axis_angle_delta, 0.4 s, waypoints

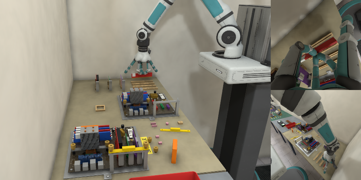R 454 -279 862, 0 -7 -100, 2 100 -7, 5, tips 0 -10 132, 100 -33 140, 7 9 133, -7 9 133, -100 -33 140. Base. Camera 760 1122 1332, -17 -91 -38, -98 18 1

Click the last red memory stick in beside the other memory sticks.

position: 0.1 6.9 3.3; rotation: 1.00 -0.09 -0.03 0.4; gripper: 0.0; thumb: 0.0 0.4 -0.3; index: 0.0 0.0 0.0; middle: -0.4 -0.4 -0.4; ring: 0.4 -0.4 -0.4; little: 0.0 0.0 0.0
base: 0.0 0.0 0.0
